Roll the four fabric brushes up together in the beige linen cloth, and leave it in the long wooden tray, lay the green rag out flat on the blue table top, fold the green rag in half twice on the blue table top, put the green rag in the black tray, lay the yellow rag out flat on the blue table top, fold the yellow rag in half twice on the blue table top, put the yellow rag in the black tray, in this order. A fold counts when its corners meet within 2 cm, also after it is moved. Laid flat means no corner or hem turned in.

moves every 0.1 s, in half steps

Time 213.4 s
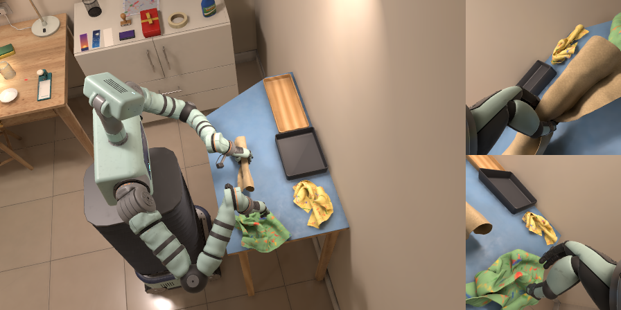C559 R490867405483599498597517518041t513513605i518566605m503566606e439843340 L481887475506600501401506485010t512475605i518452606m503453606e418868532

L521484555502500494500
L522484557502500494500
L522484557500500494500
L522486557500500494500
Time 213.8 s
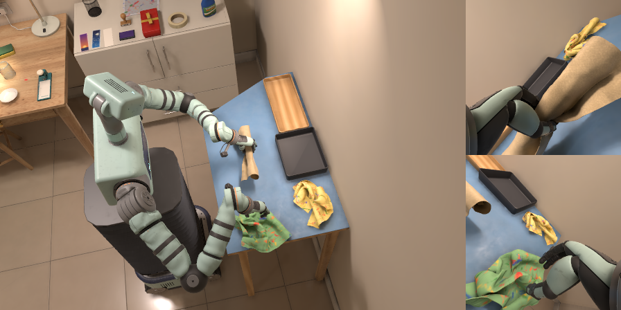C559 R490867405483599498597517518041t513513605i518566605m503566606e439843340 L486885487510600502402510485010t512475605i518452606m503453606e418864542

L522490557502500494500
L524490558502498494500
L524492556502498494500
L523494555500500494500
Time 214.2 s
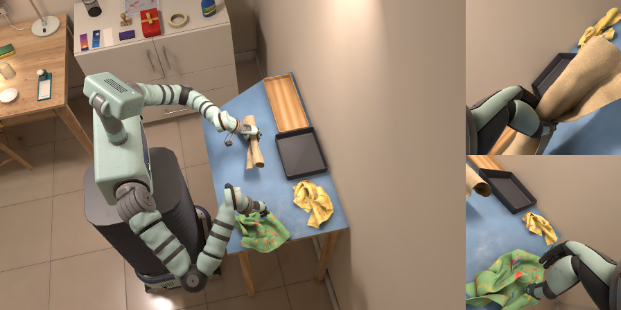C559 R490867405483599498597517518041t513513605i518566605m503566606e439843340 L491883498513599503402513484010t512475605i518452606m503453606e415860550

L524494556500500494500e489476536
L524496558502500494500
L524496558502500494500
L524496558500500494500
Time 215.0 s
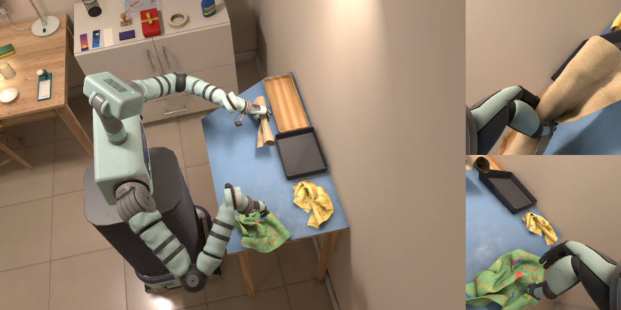C559 R490867405483599498597517518041t513513605i518566605m503566606e438843340 L504883525522597504404523484010t512475605i518452606m503453606e410852562

L526496556500500492500
L527496555502500492500
L529494553502500492500
L531494549502500492500
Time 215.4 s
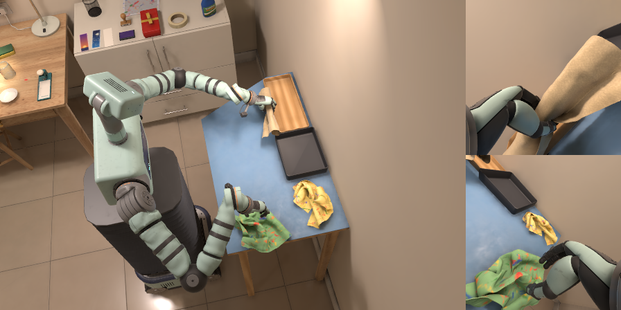C559 R490867405483599497597517518041t513513605i518566605m503566606e438843340 L511882538528596505405528484010t512475605i518452606m503453606e410849564

L531496547502500492500
L534498546500500492500
L535498542500498492500
L536498539500498492500
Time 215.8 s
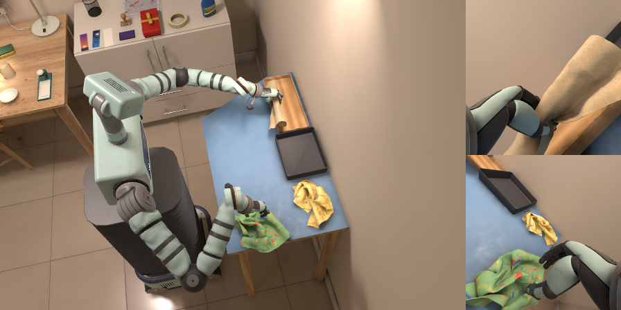C559 R490867405483599497597517518041t513513605i518566605m503566606e438843340 L520883548533594506407533484010t512475605i518452606m503453606e412847564

L539504537502500492500
L541510536503500490500
L539514531503498490500
L537516524502498492500
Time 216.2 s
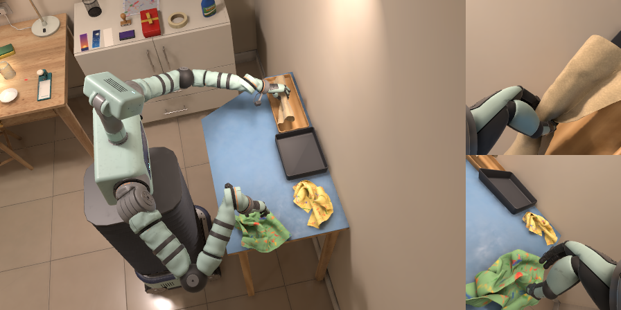C559 R490867405483599497597517518041t513513605i518566605m503566606e438843340 L529885556539592507409539484010t512475605i518452606m503453606e418846560

L530514518500500494500
L521510513502500494500
L510502507
hold
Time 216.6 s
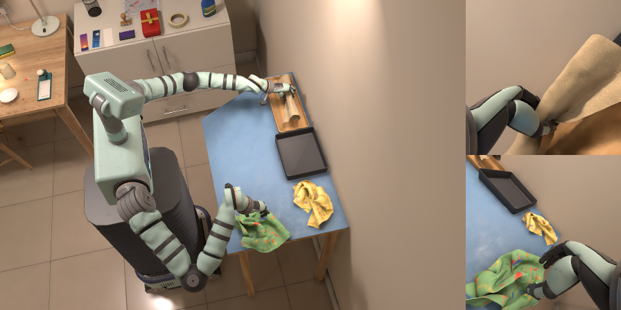C559 R490867405483599497597517518041t513513605i518566605m503566606e438843340 L535888560542591508411542485010t512475605i518452606m503453606e423845555

hold
hold
hold
hold
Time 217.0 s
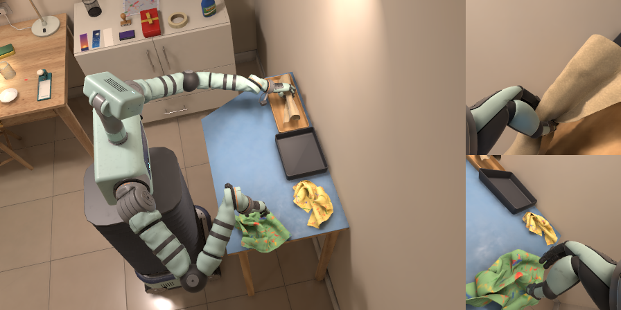C559 R490867405483599497597517518041t513513605i518566605m503566606e438843340 L535888560542590508411543485010t512475605i518452606m503453606e423845555

L497496497
hold
hold
hold
L500500500
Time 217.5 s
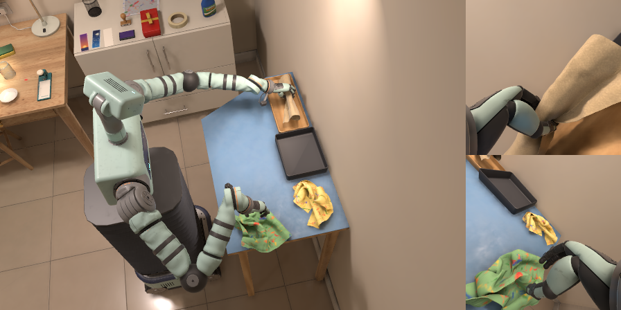C559 R490867405483599497597517518041t513513605i518566605m503566606e438843340 L535888559542590508411543485010t512475605i518452606m503453606e423846555

L504506501499500497500
L506510500499500496500
L504512501501500496500
L500512500501500496500
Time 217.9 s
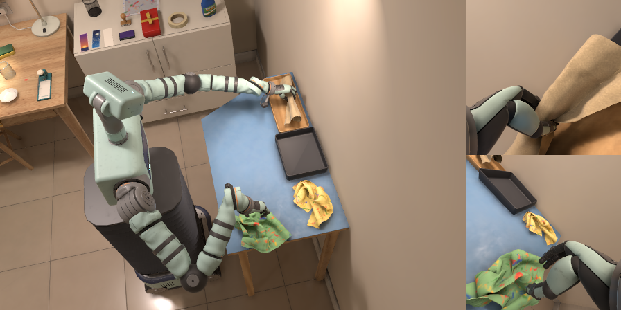C559 R490867405483599497597517518041t513513605i518566605m503566606e438843340 L536891560544589508412545485010t512475605i518452606m503453606e424846553

L497512501
L492510500
L486508498
L482508498
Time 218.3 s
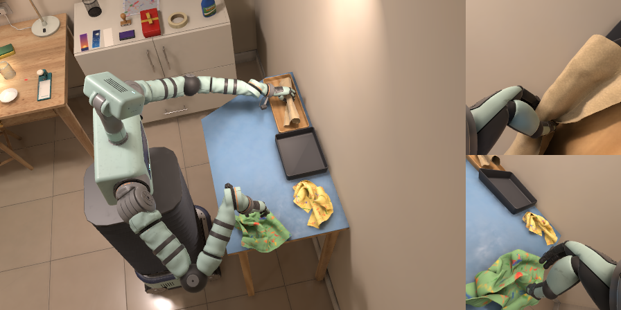C559 R490867405483599497597517518041t513513605i518566605m503566606e438843340 L535894560545589508412545485010t512475605i518452606m503453606e424848552

L480508498
L480508498
L480506496
L480504496
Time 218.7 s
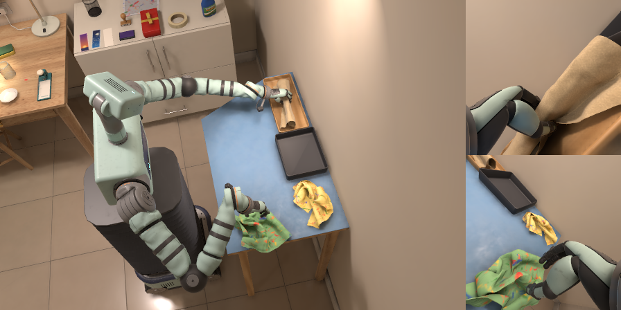C559 R490867405483599497597517518041t513513605i518566605m503566606e438843340 L532897559545589508412545485010t512475605i518452606m503453606e419852554

L482502497
L486500498
L488498498
hold
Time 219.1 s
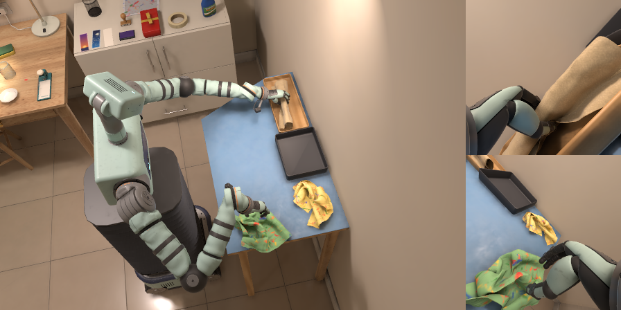C559 R490867405483599497597517518041t513513605i518566605m503566606e438843340 L529898558545589508412545485010t512475605i518452606m503453606e416854555

hold
hold
hold
hold
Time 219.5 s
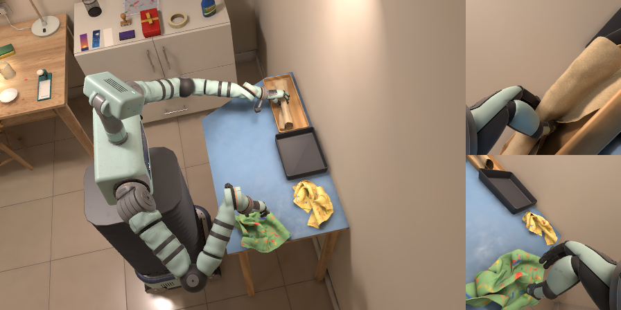C559 R490867405483599497597517518041t513513605i518566605m503566606e438843340 L529898558545589508412545485010t512475605i518452606m503453605e416854555

hold
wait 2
L496496499t500502500i500496501m500495501e503494503
L496494499t500511500i500485501m500484501
L496494499t500516500i500478500m500478500
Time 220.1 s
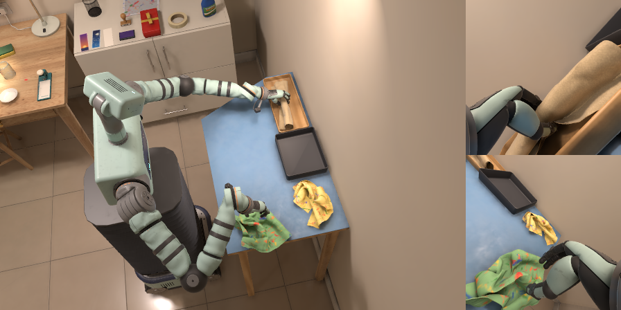C559 R490867405483599497597517518041t513513605i518566605m503566606e438843340 L528897558545589508412545485023t512480605i518444607m503444607e416854556

L496492499t500516499i500481499m500484499
Lm500489499
L496494501t500504499
L496494501
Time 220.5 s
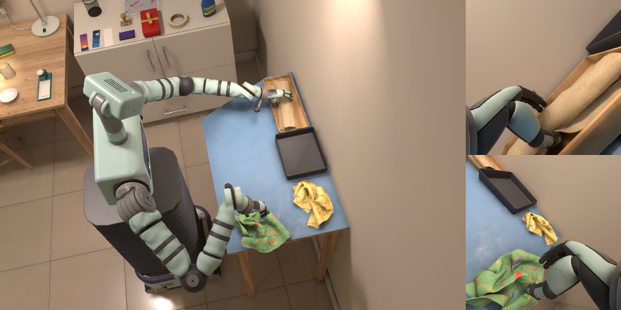C559 R490867405483599497597517518041t513513605i518566605m503566606e438843340 L528897558545589508412545485050t512492604i518429606m503430605e416853556

hold
L496494499
hold
L496494499
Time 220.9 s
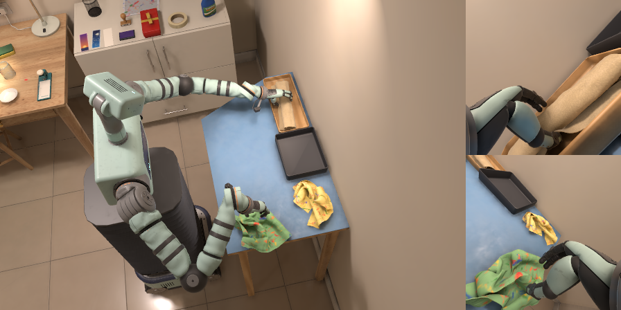C559 R490867405483599497597517518041t513513605i518566605m503566606e438843340 L528896558545589508412545485051t512492604i518429606m503429605e415853557

L496494499
L496494499
hold
hold
hold
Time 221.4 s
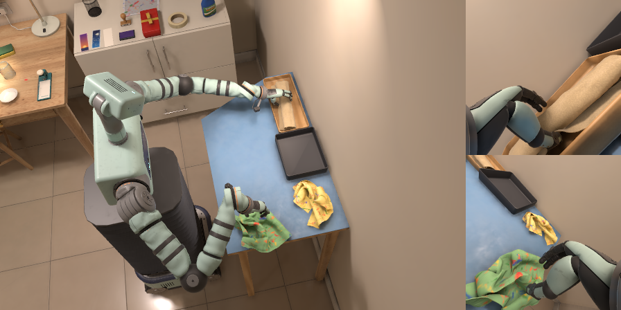C559 R490867405483599497597517518041t513513605i518566605m503566606e438843340 L528896558545589508412545485051t512492604i518429606m503429605e415853557

L492490500499500502500
L484484497498500506500
L486478498498500512500
L490474499498500514500
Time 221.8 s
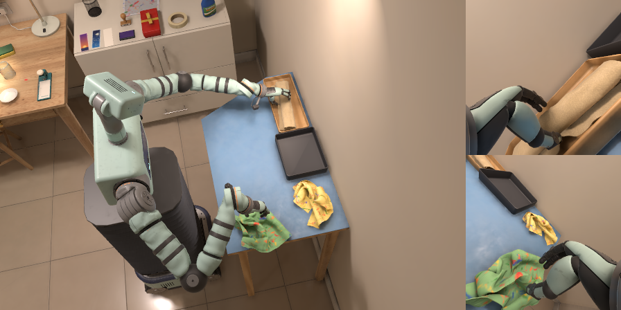C559 R490866405483599497597517518041t513513605i518566605m503566606e438843340 L525892558539592507410540484051t512492604i518429606m503429605e414851560

L494472498497500516500
L498470499497500516500
L497470501497500516500
L498470499497500516500
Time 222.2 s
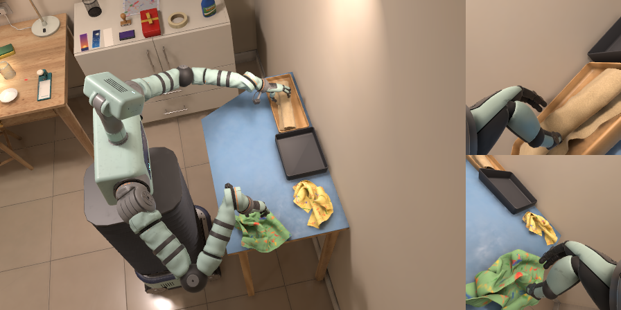C559 R490867405483599497597517518041t513513605i518566605m503566606e438843340 L525887558528596505406528483051t512492604i518429606m503429605e417844562

L500470500497500516500
L500472500498500514500
L498476499498500512500
L498482499498500508500
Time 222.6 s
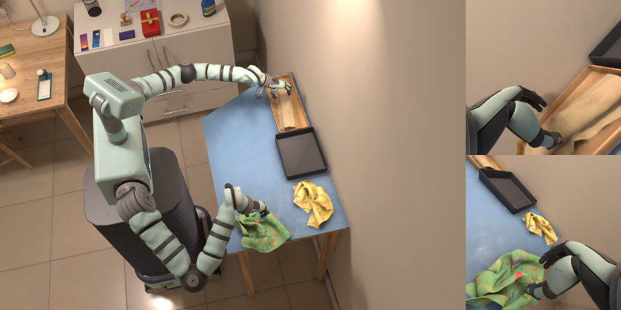C559 R490867405483599497597517518041t513513605i518566605m503566606e438843340 L525882558518598503403518483051t512492604i518429606m503429605e420839562

hold
hold
hold
hold
L485490487501500503500t500496501i500502500m500503500
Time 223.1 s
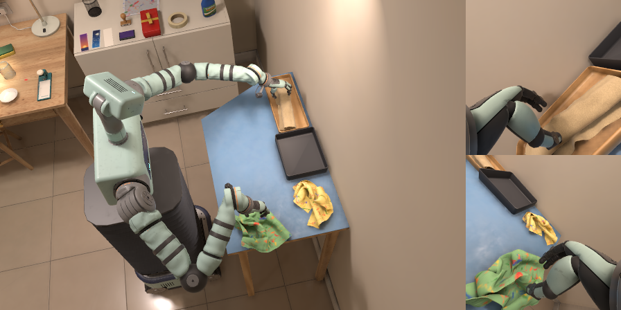C559 R490867405483599497597517518041t513513605i518566605m503566606e438843340 L524882557517598503403517483051t512492604i518429606m503429605e421838562

L471482472501500504500t500494501i500504500m500505500
L460478460498498506500m500505500e483492520
L452476452498498506500t500496500i500504500m500504500
L450476445498500508500i500502500m500501500
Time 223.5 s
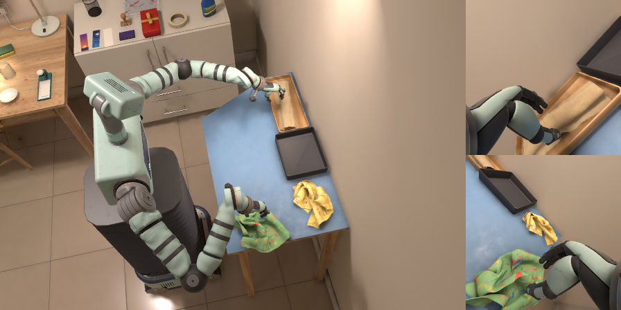C559 R490867405483599497597517518041t513513605i518566605m503566606e439843340 L517878549514599503403514482041t512487605i518433606m503434605e417837566

L450476440498500508500t501494499i500505499m500503499
L452478439500500508500t500500499i500501500m500501500
L455482438499500510500t500501500i500501500
L456484434497500510500t500502500
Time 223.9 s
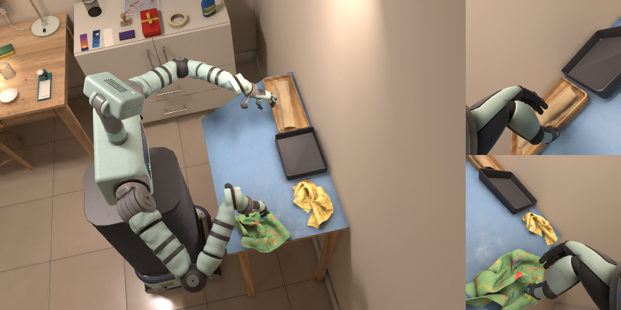C559 R490867405483599497597517518041t513513605i518566605m503566606e439843340 L505874534507600502402507482037t513485604i518435605m503436605e415837568

L458486432497500510500
L461486431497500510500
L461486429498500508500
L461488429500500508500
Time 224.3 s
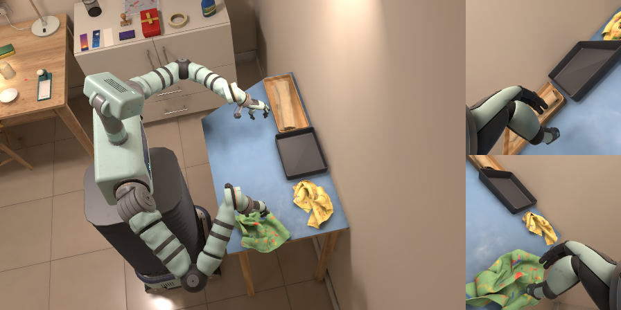C559 R490867405483599497597517518041t513513605i518566605m503566606e439843340 L497871519501600500402502481037t513485604i518435605m503436605e418837565

L464488428499502510500
L464490428497502510500
L466490427498500508500
L466492427498500508500
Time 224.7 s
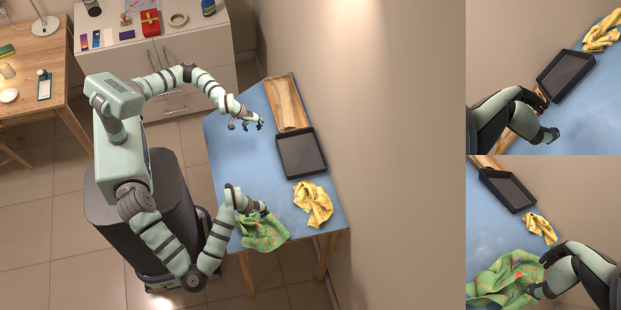C559 R490867405483599497597517518041t513513605i518566605m503566606e439843340 L490870505496600499402496482037t513485604i518435605m503436605e424836560

L469492425498500508500
L469492425500500508500
L471494426500500508500
L473494427498500508500
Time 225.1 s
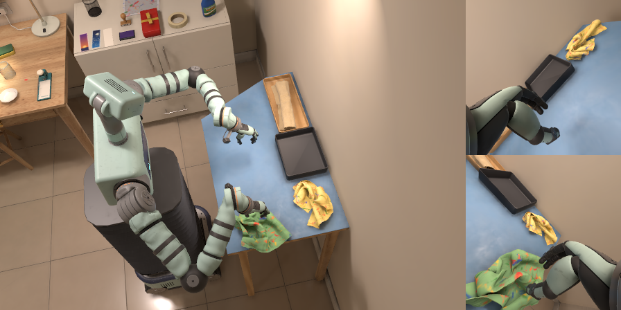C559 R490867405483599497597517518041t513513605i518566605m503566606e439843340 L483869488490599499402490482037t513485604i518435605m503436605e432835550

L473496425497500510500
L475498425497500510500
L475500425498500508500
L477502426498500508500
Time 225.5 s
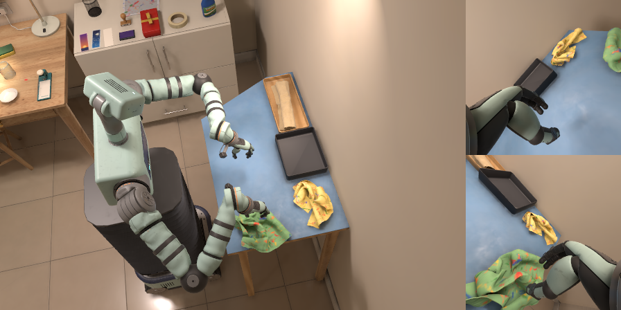C559 R490867405483599497597517518041t513513605i518566605m503566606e439843340 L478869471483599497403483482037t513485604i518435605m503436605e439832538

L479502426498500508500
L482504431498500506500
L484504438498500506500e512506443
L486502452498500506500
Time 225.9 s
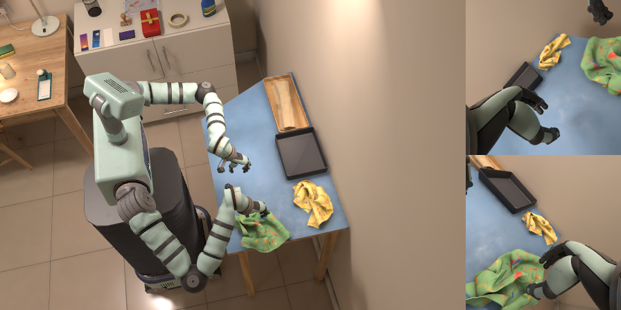C559 R490867405483599498597517518041t513513605i518566605m503566606e439843340 L474871453477597496404477482037t513485604i518435605m503436605e444831525

L490502463
L495500482
hold
hold
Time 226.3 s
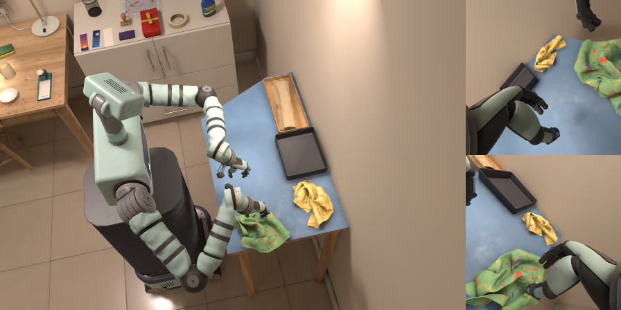C559 R490867405483599498597517518041t513513605i518566605m503566606e439843341 L474871450477597496405476482037t513485604i518435605m503436605e445831520

hold
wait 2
L497496503
hold
L497498503
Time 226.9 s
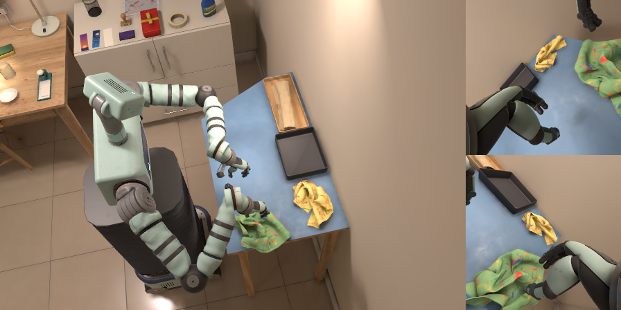C559 R490867405483599498597517518041t513513605i518566605m503566606e439843340 L473871450477597496405476482037t513485604i518435605m503436605e445831520

hold
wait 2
R497496503 L497496503
R498496506 L498496506 B499498500
R500496508 L500496508 B499497500
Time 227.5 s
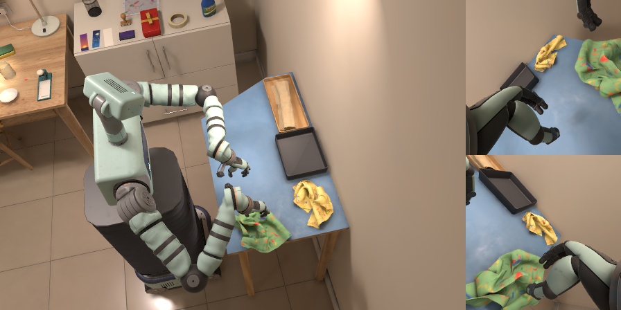C559 R490867405483599497597517518041t513513605i518566605m503566606e439843340 L473871450477597496405476482037t513485604i518435605m503436605e444831521

R499498510e508508513 L499496510 B498496500
R500498513e510510516 L500498513499500502500 B498494500
R502496515 L501498517 B497493500
R501496517 L501498517500500500500 B497492499
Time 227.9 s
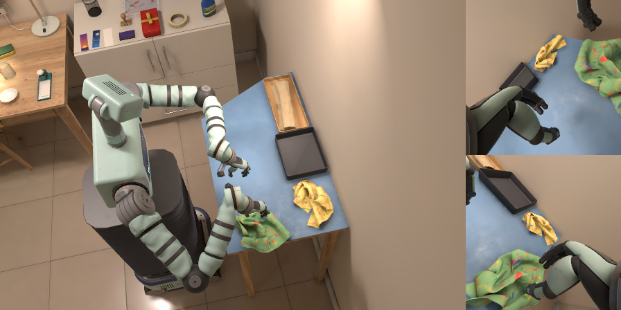C559 R490867405483599497597517518041t513513605i518566605m503566606e440844340 L474871450476597496405476482037t513485604i518435605m503436605e443831520

R500496521 L500496521 B496491499
R501496523 L501496523 B496490500
R503496524 L503496524 B496490500
R504496526500498500500 L504498526 B495489500
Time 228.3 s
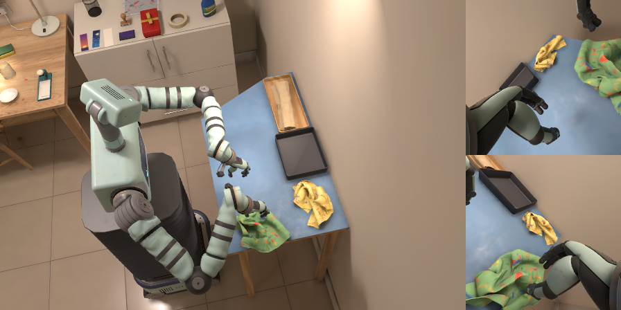C559 R490867405483599497597517518041t513513605i518566605m503566606e443844339 L474871450476597496405476482037t513485604i518435605m503436605e442832520

R504496528 L503498530 B495487499
R501496530500500500500 L501496530 B495487499
R504498528 L504496528 B494487500
R505496531 L505498531 B494486500
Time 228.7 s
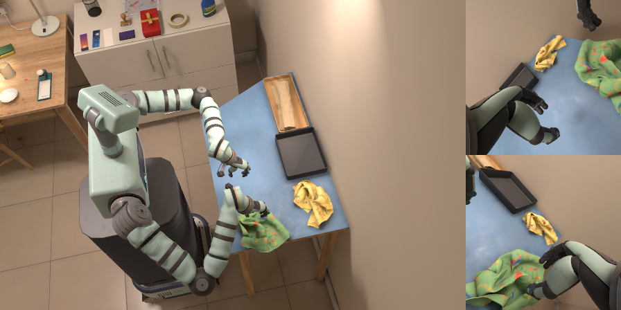C559 R490867405483598497597517518041t513513605i518566605m503566606e445844338 L474871450476597496405476482037t513485604i518435605m503436605e439832519

R502496534 L503498532e488512524 B494485499
R504496535 L503498532 B494485499
R504496533e517508533 L504496533 B494485500
R504496533 L506496535 B494485500
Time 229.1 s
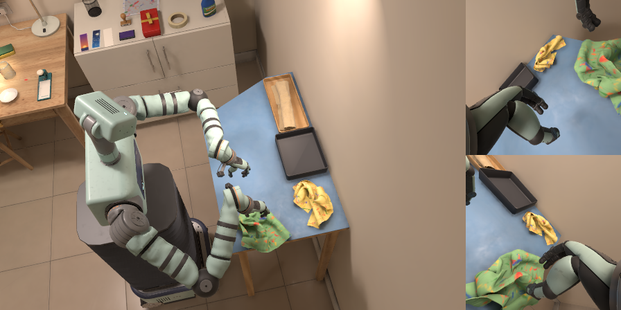C559 R490866405483599497597517518041t513513605i518566605m503566606e448845337 L474871450476597496405476482037t513485604i518435605m503436605e435833518

R504498535 L504498535 B493485499
R504498535 L504496535 B493485499
R504496533 L503496532 B494485500
R505496531 L503498530 B494485500
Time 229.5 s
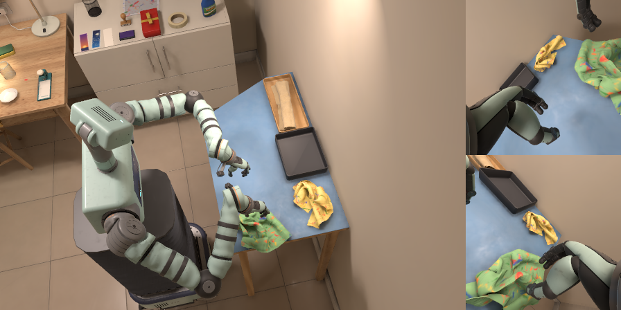C559 R490867405483598497597517518041t513513605i518566605m503566606e450845336 L473871451476597496405476483037t513485604i518435605m503436605e431834516

R505496531 L505498531 B494486499
R503496530 L505496531 B495486499
R503496530 L504496528 B495487500
R504498528 L504498526 B495488500
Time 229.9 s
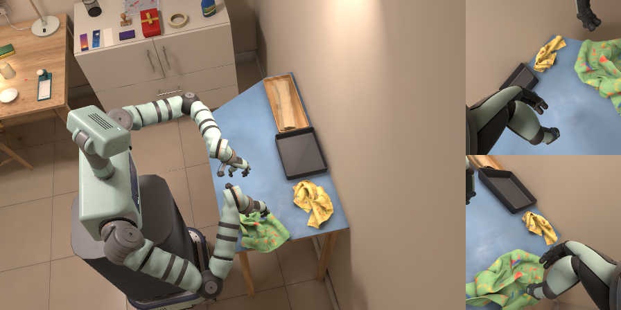C559 R490867405483598497597517518041t513513605i518566605m503566606e451844336 L474871450476597496405476483037t513485604i518435605m503436605e427834514

R502496526 L502498526 B495488499
R501496523 L500496525e490510512 B495489499
R500496519 L502496520 B496490500
R500496519500498500500 L500498519 B497491500
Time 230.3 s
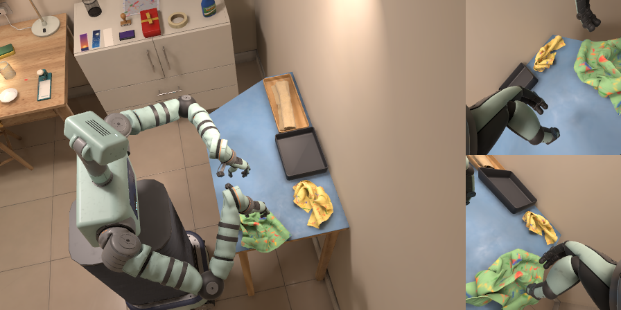C559 R490866405483599497597517517041t513513605i518566605m503566606e452844335 L473871450476597496405476483037t513485604i518435605m503436605e424835512

R503498518e502506521 L503498518500498500500 B497492500
R502498515 L502498515 B497494500
R498496512 L498496512 B498495500
R499496510 L497498510 B498496500
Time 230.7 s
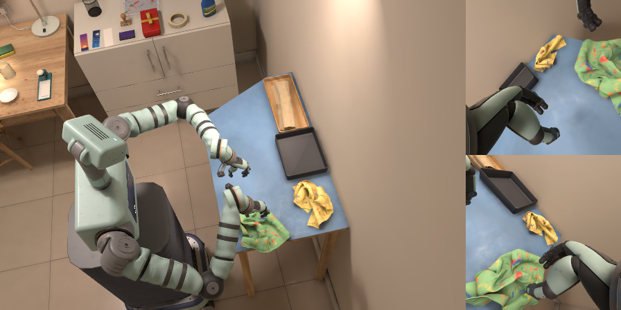C559 R490867405483598497597518518041t513513605i518566605m503566606e452844335 L474871450476597496405476482037t513485604i518435605m503436605e422835511

R500496506 L500498506 B498497500
R499496504 L499496504 B499498500
hold
hold
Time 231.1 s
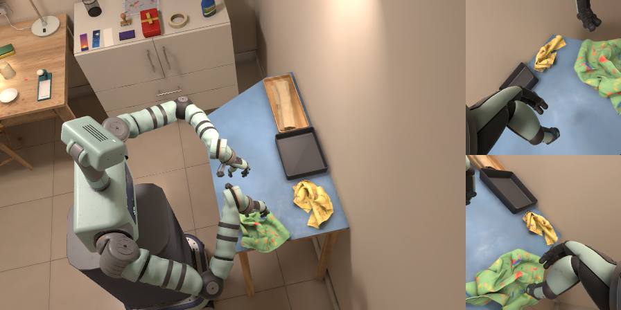C559 R490866405483598497597517518041t513513605i518566605m503566606e452844335 L473871450476597496405476482037t513485604i518435605m503436605e421835510

hold
hold
R496494499e504502501 L496494499e504502501
Re510506501 Le508504502
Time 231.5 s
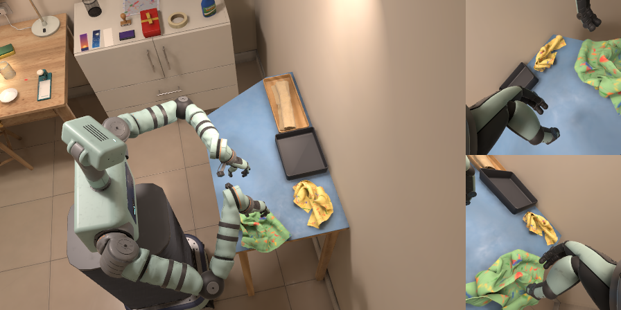C559 R490866405483598497597517518041t513513605i518566605m503566606e452844335 L473871450476597496405476482037t513485604i518435605m503436605e421835510

Re514508502 Le511508504
Re516508501 L500494500e513508504
Re518508502 Le515510505
R497494501e523510501 Le517510505
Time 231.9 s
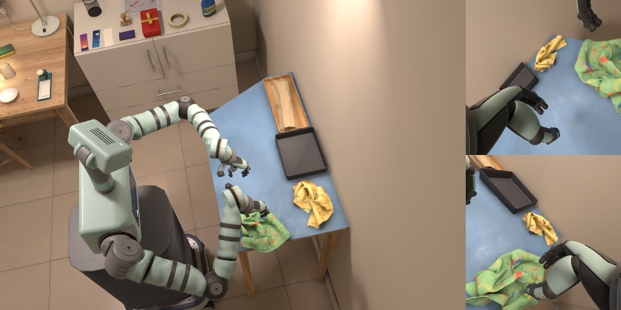C559 R490866405483598497597517518041t513513605i518566605m503566606e455846335 L474871450476597496405476482037t513485604i518435605m503436605e424837511

Re525508501 L496494499e519510506
Re525508500 Le519510506
Re525506500 Le519510506
Re525506500 Le519510506
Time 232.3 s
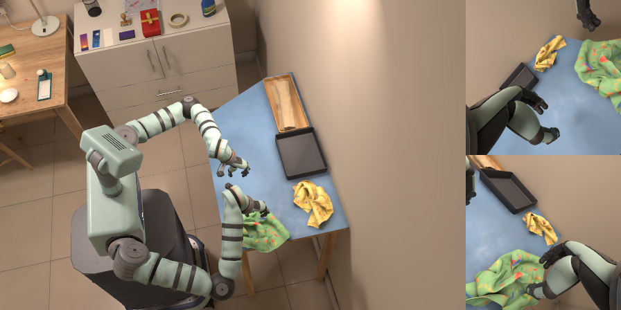C559 R490866405483598497597517518041t513513605i518566605m503566606e461848334 L473871450476597496405476482037t513485604i518435605m503436605e428839513

Re523504499 Le519508506
R496496499e523504499 Le520508504
Re521504500 L498496499e518508503
Re518504502 L498498499e514508502
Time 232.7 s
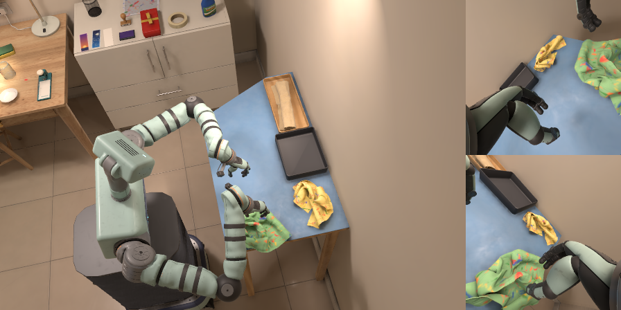C559 R490866405483598497597517518041t513513605i518566605m503566606e466848334 L473871450476597496405476482037t513485604i518435605m503436605e432840514

R498496499e514504502 Le512508502
R498498499e510506501
Re506506502 L498498499
hold
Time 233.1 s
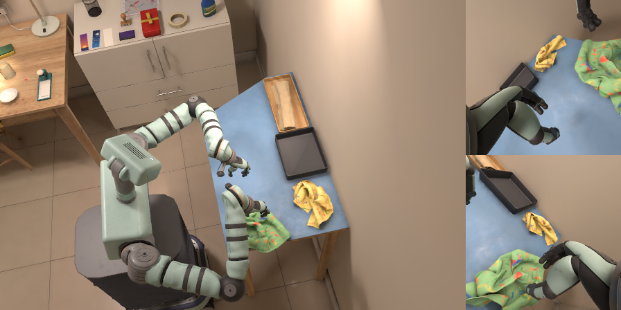C559 R490866405483598497597517518041t513513605i518566605m503566606e468848333 L474871450476597496405476482037t513485604i518435605m503436605e434841515

hold
R497498491503500499500 L492504485501500496500t500498500i500502500m500503500
R496498480505500497500 L489512469501500490500t500497500m500501500
R497496468505502497500 L486516458502500486500t500493499i500505499m500503499
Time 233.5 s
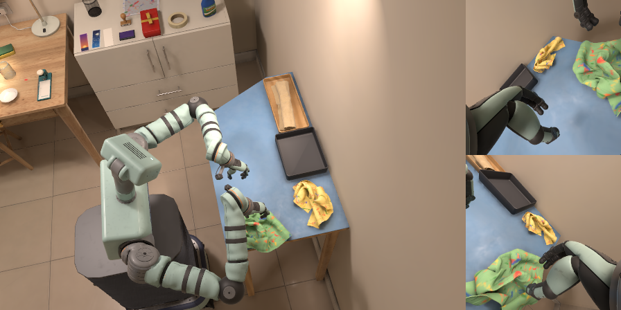C559 R490866404484599498597516518041t513513605i518566605m503566606e467849331 L473872448478598496404478482036t513485604i518436605m503437605e435841513

R497494463508502496500 L484520451503500484500t500499500i500501500m500501500
R498494460508502496500 L481524448503500484500t500496500i500503500m500503500
R496494459508500496500e480528462 L479528447503500482500t500502500i500499500m500500501e523522459
R496494459508500494500e480532464 L480532450502500480500t500501500e522524457
